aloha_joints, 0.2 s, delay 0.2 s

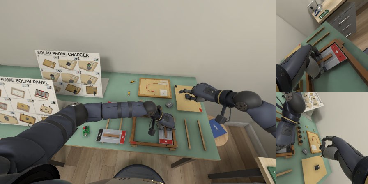R joints 19 66 -32 121 66 -38 -17, 493 -229 190, 33 8 -94, 57 78 27, 0, tips 32 78 94, 29 109 121, 5 40 64, -10 37 59, -22 38 54. L joints 48 13 -87 87 64 -45 -21, 387 -126 10, -1 -3 -100, 1 100 -4, 2, tips 18 -34 106, 18 -57 108, 6 -45 63, -10 -43 56, -22 -42 51. Torso joints 793. Base. Camera 125 8 678, 62 6 -79, 10 -99 0
[0.846, 0.218, -1.514, 1.510, 1.112, -0.783, -0.371, 0.02, 0.018, -0.034, 0.106, 0.018, -0.057, 0.108, 0.006, -0.045, 0.063, -0.010, -0.043, 0.056, -0.022, -0.042, 0.051, 0.331, 1.155, -0.550, 2.104, 1.160, -0.672, -0.289, 0.00, 0.032, 0.078, 0.094, 0.029, 0.109, 0.121, 0.005, 0.040, 0.064, -0.010, 0.037, 0.059, -0.022, 0.038, 0.054, 0.793, 0.000, 0.000, 0.000]

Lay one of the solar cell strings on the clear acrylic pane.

[0.832, 0.220, -1.514, 1.512, 1.092, -0.754, -0.375, 0.00, 0.019, -0.038, 0.104, 0.019, -0.053, 0.105, 0.006, -0.044, 0.063, -0.011, -0.043, 0.055, -0.021, -0.041, 0.051, 0.331, 1.154, -0.551, 2.104, 1.160, -0.673, -0.289, 0.00, 0.032, 0.078, 0.094, 0.028, 0.109, 0.121, 0.005, 0.040, 0.064, -0.010, 0.037, 0.059, -0.022, 0.038, 0.055, 0.793, 0.000, 0.000, 0.000]
